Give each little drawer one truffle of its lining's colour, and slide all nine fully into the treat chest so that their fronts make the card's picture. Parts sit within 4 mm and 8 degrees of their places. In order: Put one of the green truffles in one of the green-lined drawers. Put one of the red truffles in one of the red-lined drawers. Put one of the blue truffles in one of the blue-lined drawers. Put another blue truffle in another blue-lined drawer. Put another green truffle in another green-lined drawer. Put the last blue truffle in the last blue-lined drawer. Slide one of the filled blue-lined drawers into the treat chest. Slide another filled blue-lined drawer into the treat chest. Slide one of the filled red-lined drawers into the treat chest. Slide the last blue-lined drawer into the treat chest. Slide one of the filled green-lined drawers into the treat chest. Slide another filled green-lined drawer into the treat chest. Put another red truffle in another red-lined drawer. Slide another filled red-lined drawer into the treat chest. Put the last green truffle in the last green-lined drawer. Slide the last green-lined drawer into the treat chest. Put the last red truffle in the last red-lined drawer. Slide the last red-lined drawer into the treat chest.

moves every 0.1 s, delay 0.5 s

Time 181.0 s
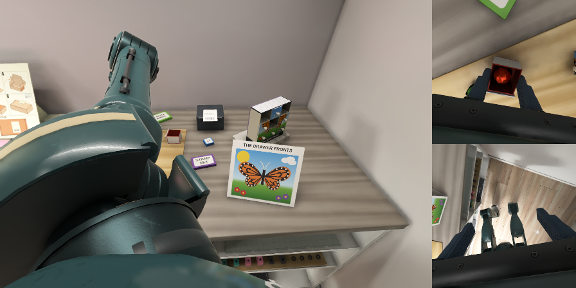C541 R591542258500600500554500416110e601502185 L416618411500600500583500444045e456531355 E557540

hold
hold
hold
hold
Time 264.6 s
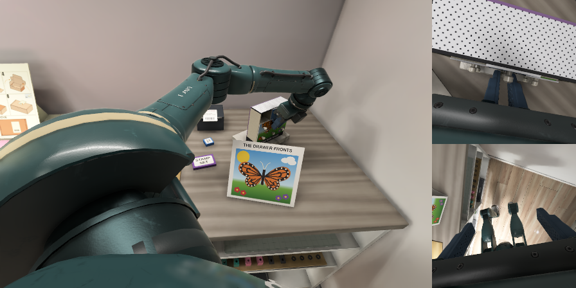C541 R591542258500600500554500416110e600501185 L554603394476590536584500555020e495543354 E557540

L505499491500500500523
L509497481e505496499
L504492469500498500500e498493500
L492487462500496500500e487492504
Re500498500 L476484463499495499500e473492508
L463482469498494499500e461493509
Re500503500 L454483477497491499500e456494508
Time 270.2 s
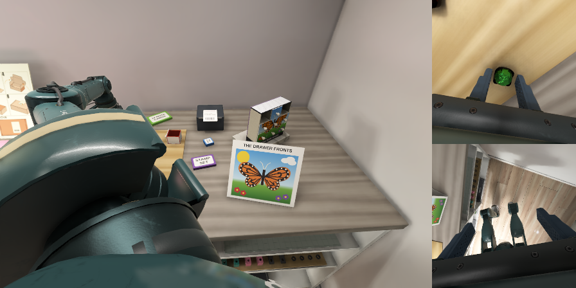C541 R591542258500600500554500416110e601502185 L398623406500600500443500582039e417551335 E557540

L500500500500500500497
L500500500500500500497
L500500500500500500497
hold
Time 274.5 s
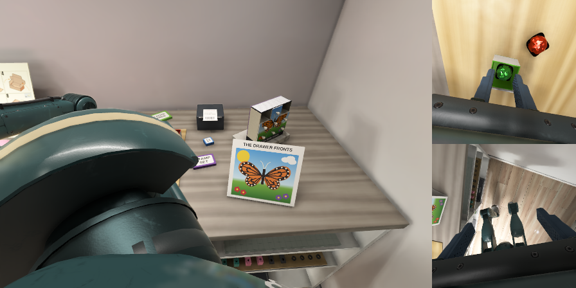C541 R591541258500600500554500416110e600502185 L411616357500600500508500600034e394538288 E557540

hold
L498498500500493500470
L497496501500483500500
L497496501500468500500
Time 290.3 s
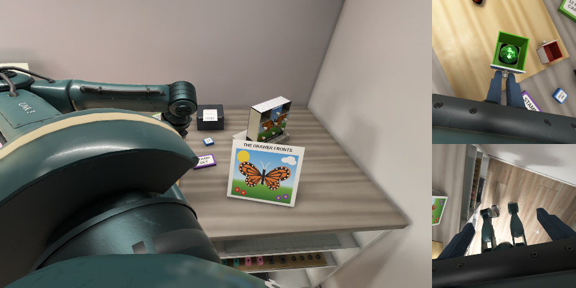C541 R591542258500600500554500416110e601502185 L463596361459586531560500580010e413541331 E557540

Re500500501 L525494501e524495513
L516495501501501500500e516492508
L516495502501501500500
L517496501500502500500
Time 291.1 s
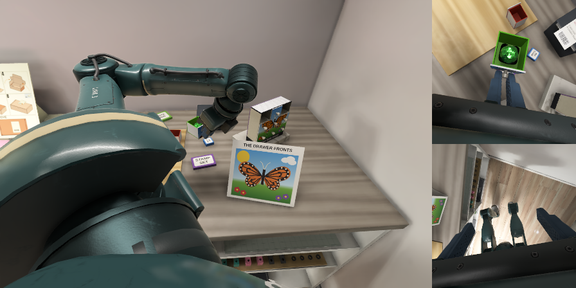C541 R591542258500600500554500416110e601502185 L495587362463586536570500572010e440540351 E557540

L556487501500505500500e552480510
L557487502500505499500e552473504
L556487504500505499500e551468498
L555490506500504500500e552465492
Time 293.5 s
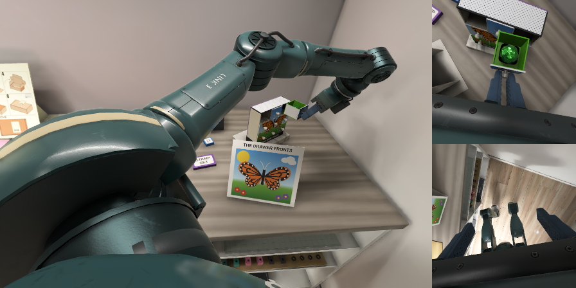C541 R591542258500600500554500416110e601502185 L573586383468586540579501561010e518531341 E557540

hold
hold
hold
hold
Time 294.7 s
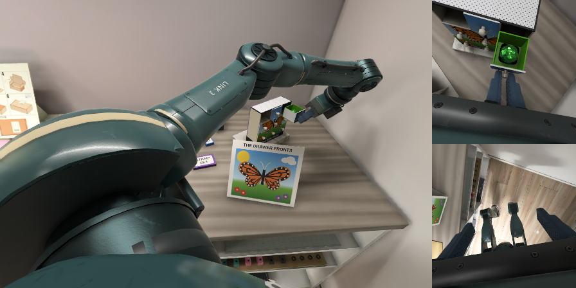C541 R591542258500600500554500416110e601502185 L573592388472586543583500555010e518534342 E557540

L497500505
L496500505
L497500505
L497500505
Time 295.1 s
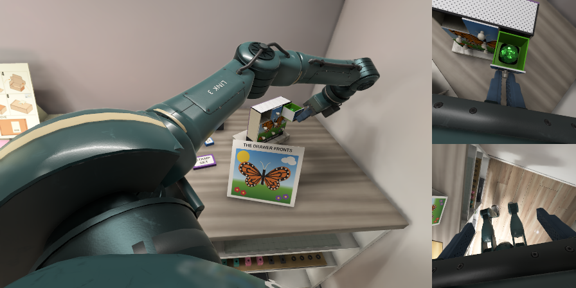C541 R591542258500600500554500416110e601502185 L572591390472586543584500554010e516534343 E557540

L497500505
L497500505
L497500505
L497500504
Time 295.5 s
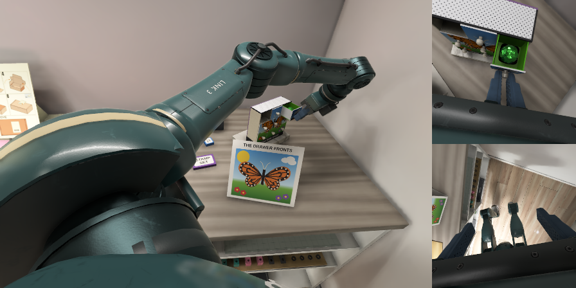C541 R591542258500600500554500416110e601502185 L571591392472586543584500554010e516534343 E557540

L497500505
L497500505
L496500505
L496500505
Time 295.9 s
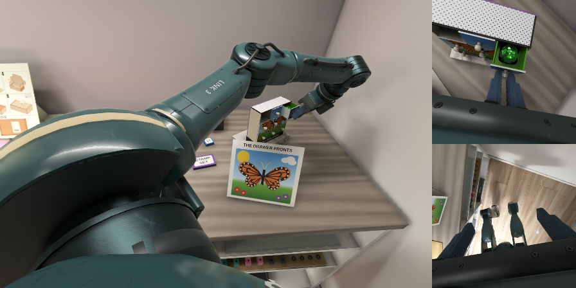C541 R591542258500600500554500416110e601502185 L569591394472586543584500554010e515534344 E557540

L497500505
L498500505
L497501504
L497500504
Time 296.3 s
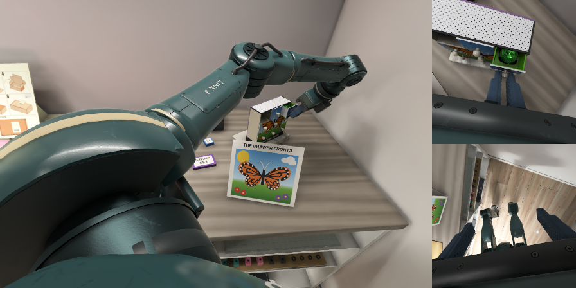C541 R591542258500600500554500416110e601502185 L568592396472586543584500554010e514534345 E557540

L497500505
L497500505
L497500504
L497500503
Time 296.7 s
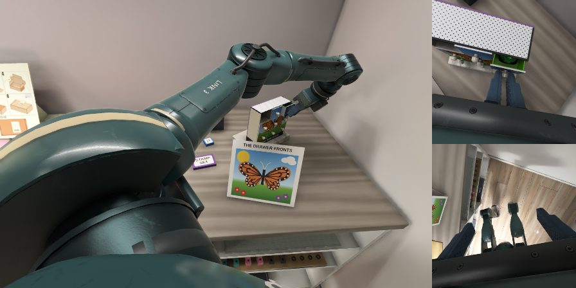C541 R591542258500600500554500416110e601502185 L567592398472586543584500554010e513535345 E557540

L498500503
hold
L500500500500500500510
hold
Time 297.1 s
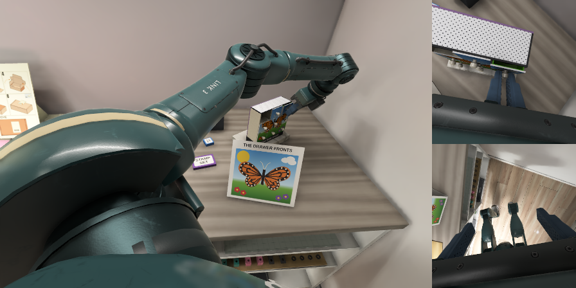C541 R591542258500600500554500416110e601502185 L566592400472586543584500554010e513535345 E557540

hold
hold
hold
hold
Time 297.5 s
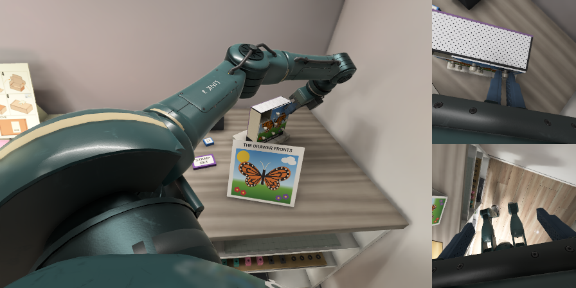C541 R591542258500600500554500416110e601502185 L565592400472586543584500554015e512535346 E557540

L506499491500500500523
L509498481
L503499470499502500500e488489505
L488503465498505499500e471486515
L470507468498506499500e454486520
L458511472497507499500
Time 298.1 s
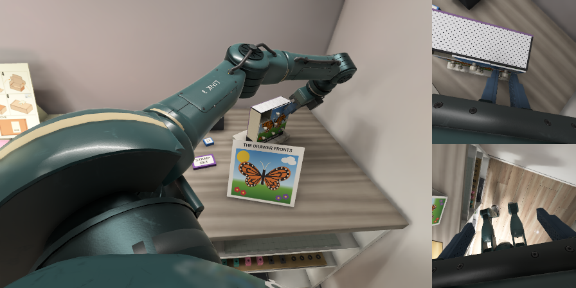C541 R591542258500600500554500416110e601502185 L566592399472586543584500555024e513535345 E557540

L453512476497508498500
L452512478496509498500
L451511482496510499500
L449510485495511499500e439505505
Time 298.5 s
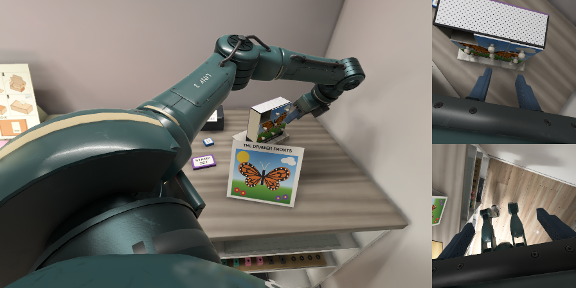C541 R591542258500600500554500416110e601502185 L562593386476587543587500549043e502530350 E557540

L448509489495513499500
L447508492495514499500
L447507495494514499500
L447506497494515499500
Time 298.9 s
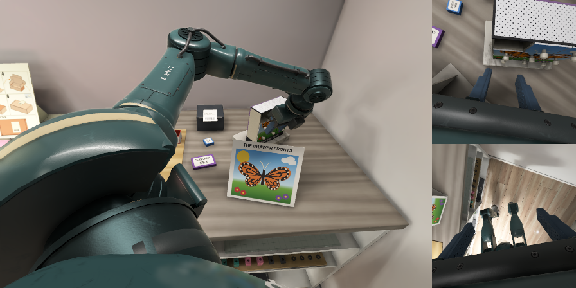C541 R591542258500600500554500416110e601502185 L542597377483589542593499538043e478531357 E557540

L448505499494516500500
L447505501494516500500
L447504503493516501500e443530462
L446504503493517501500
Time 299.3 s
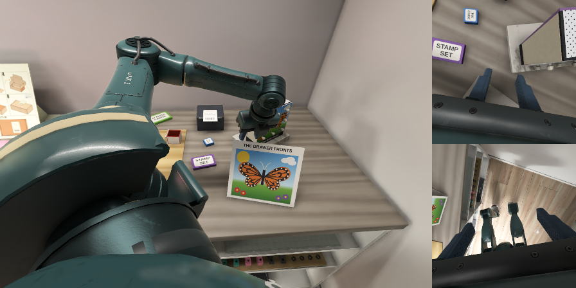C541 R591542258500600500554500416110e601502185 L520601373493592538598500519043e450536355 E557540

L447505502493517501500
L445505501494516502500
L445505501495516502500e472516460
L446505501495515502500e478514463
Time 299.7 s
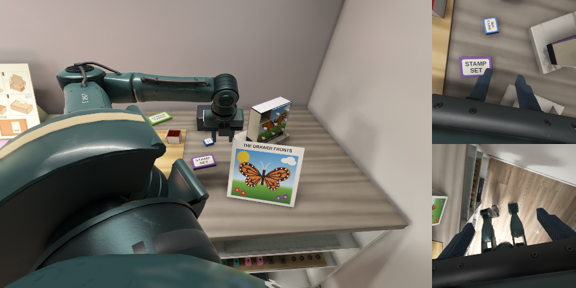C541 R591542258500600500554500416110e601502185 L499602374502595530600500496043e424547341 E557540

L446505500495514502500e482510466
L446505499495514503500e485506469
L446506498496513503500
L446506497496512503500
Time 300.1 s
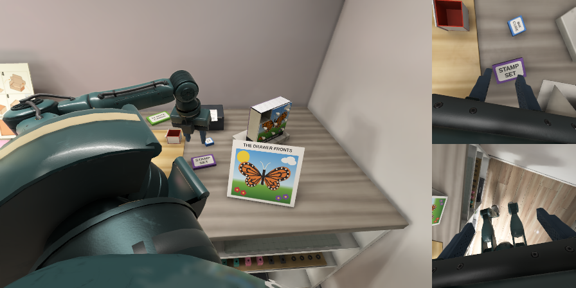C541 R591542258500600500554500416110e601502185 L476604374506598520596499473043e409556324 E557540

L446506497496512503500e490497476
L446506496497511503500e492499477
L446507495497510502500e493499478
L446507495497509502500e494497481
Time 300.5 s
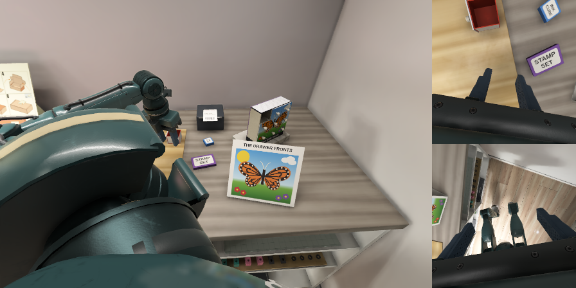C541 R591542258500600500554500416110e601502185 L454606374507599512589500454043e402560310 E557540

L447507495497510503500e495495484
L447507495498510503500e496494488
L448506495498509503500e497496490
L451506495498508503500
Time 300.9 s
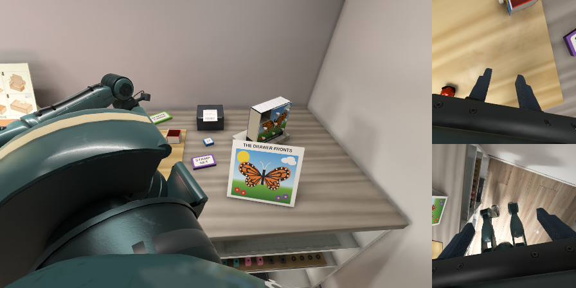C541 R591542258500600500554500416110e601502185 L431609372505600506581500441043e398559300 E557540

L462505496498507502500
L474503498499505502500
L487502499
L495501500
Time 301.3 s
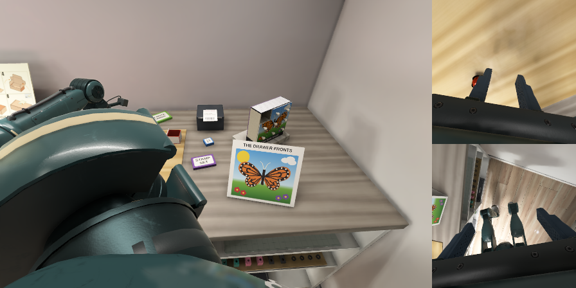C541 R591542258500600500554500416110e601502185 L409612370502600502572500431043e397557295 E557540

L499500500500500500500
hold
hold
L501509501500497500500
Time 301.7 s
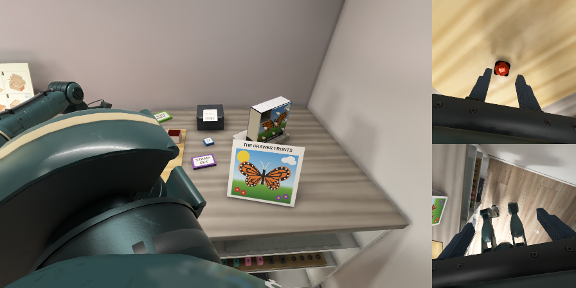C541 R591542258500600500554500416110e601502185 L397613369500600500567500426043e396555294 E557540

L502519501500494500500
L502523501500495500500
L501520501
L500513500500499500500
hold
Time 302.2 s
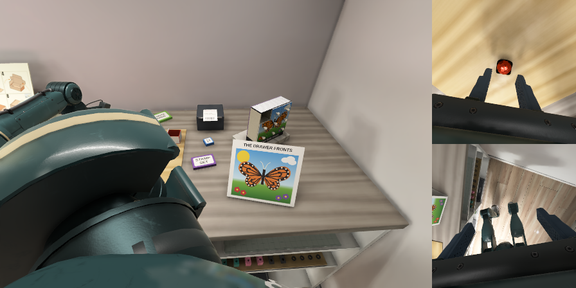C541 R591542258500600500554500416110e601502185 L397613369500600500567500426043e396556294 E557540

L500501500
hold
L500500500500500500497
L500500500
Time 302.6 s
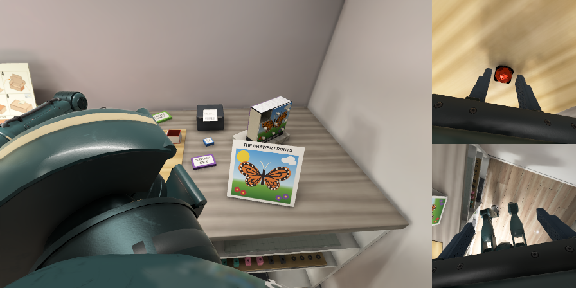C541 R591542258500600500554500416110e601502185 L397622369500600500571500430043e397559295 E557540

L500500500500500500497
hold
L500500500500500500497
hold
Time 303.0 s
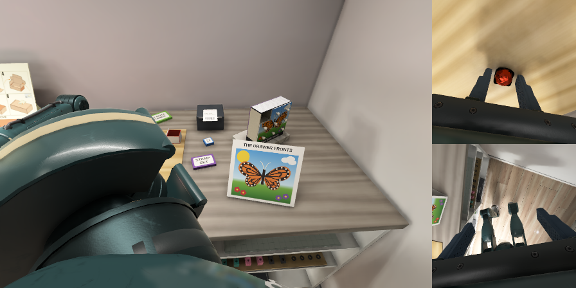C541 R591542258500600500554500416110e601502185 L397622369500600500572500430042e397559295 E557540

L500500500500500500497
hold
L500500500500500500497
hold
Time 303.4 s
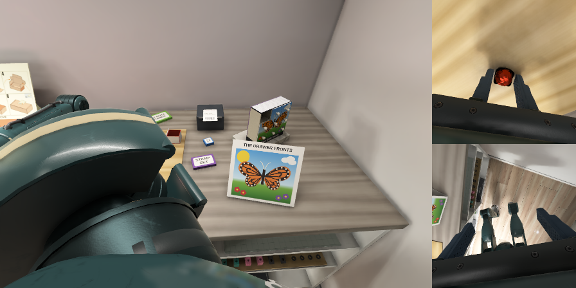C541 R591542258500600500554500416110e601502185 L397622369500600500572500430034e397559295 E557540

L500500500500500500497
L500500500500500500497
L500500500500500500497
L500500500500500500497
hold
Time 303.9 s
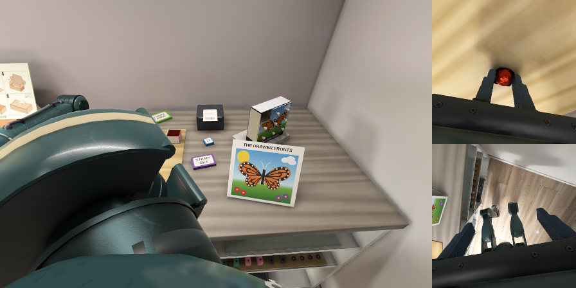C541 R591542258500600500554500416110e601502185 L397622369500600500572500430029e397559295 E557540

L500500500500500500497
hold
L501495500500501500500
L502485501500504500500
L509478506500508500500e500495504
L522476513500512500500
L535481520500515500500
L542487523500516500500
L545492525500517500500
L545494526500517500500e512498533
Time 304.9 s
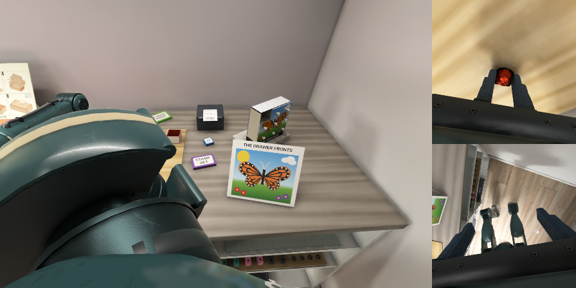C541 R591542258500600500554500416110e601502185 L398619370500600500569500428028e397557295 E557540

L546495526500517500500e514499533
L546496526500517500500e516497534
L546498526500517500500
L546499526500517499500
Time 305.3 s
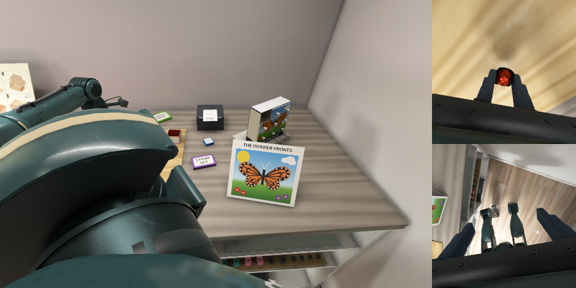C541 R591542258500600500554500416110e601502185 L412612378500600500552500415028e399554306 E557540

L544500525500516499500
L543500524501516500500
L537500521501514500500
L528500516500510500500
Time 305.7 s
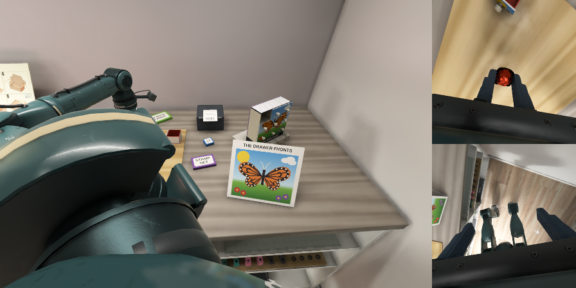C541 R591542258500600500554500416110e601502185 L432610389499600500529500404028e406553321 E557540

L516501509500506500500
L507500504
L501500501
hold
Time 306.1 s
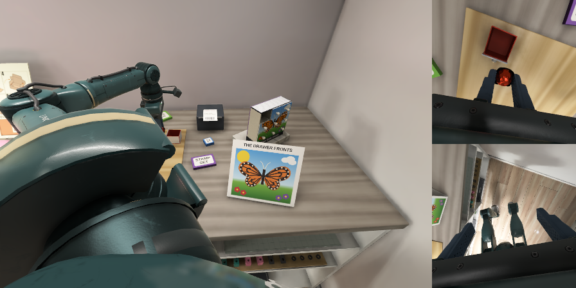C541 R591542258500600500554500416110e600502185 L452610400500600500504500400028e416549334 E557540

hold
hold
L500506500
L501512500
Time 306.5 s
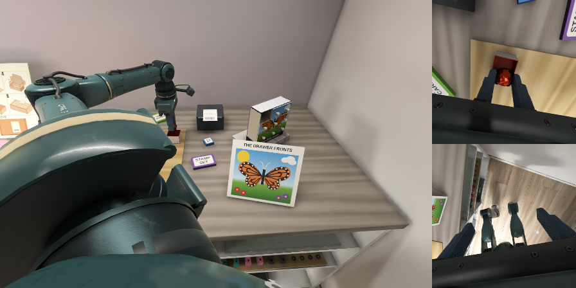C541 R591542258500600500554500416110e600502185 L456610402500600500498500400028e419547337 E557540

L501515500
L500514500
L500509500
L500504500500501500506
hold
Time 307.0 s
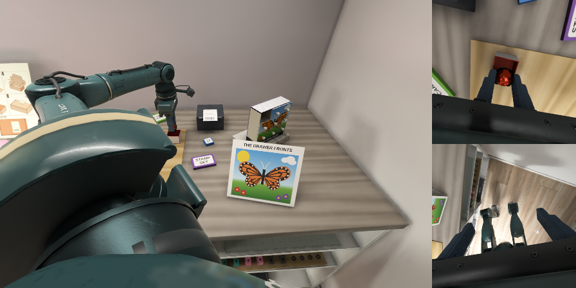C541 R591542258500600500554500416110e601502185 L456612402500600500499500400028e419547338 E557540

hold
hold
L500500500500500500506
hold
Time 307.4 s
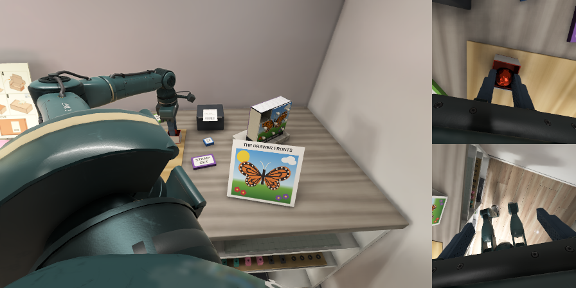C541 R591542258500600500554500416110e601502185 L456616402500600500498500400029e420547338 E557540

hold
hold
L497494500500500497494e495506494
L492489500500500493500
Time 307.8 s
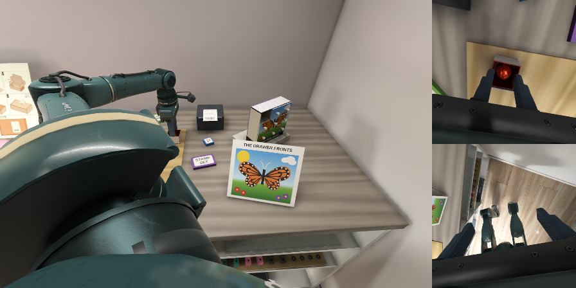C541 R591542258500600500554500416110e601502185 L456616402500600500498500400040e420547338 E557540

L482491500500500488500
L474496500500500486500
L474500500500500488500
L481500501500500491500
L490500501
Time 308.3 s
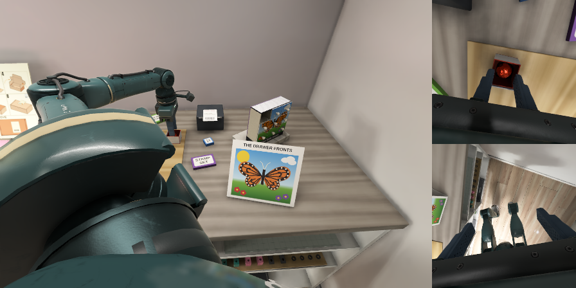C541 R591542258500600500554500416110e601502185 L455614402504600500498500400034e418549336 E557540

L497500500
L500500500500500500500
hold
L500501500500500500484
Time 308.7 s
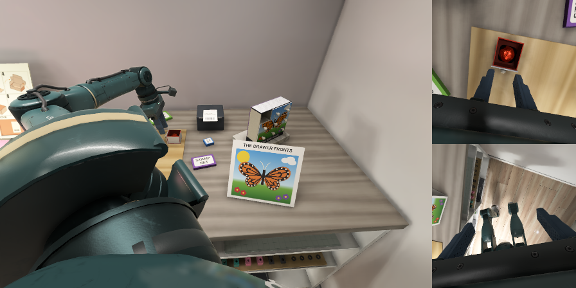C541 R591542258500600500554500416110e601502185 L445613403521598500498500400034e413552331 E557540

L502506500
L504512500
L504517500
L504518500
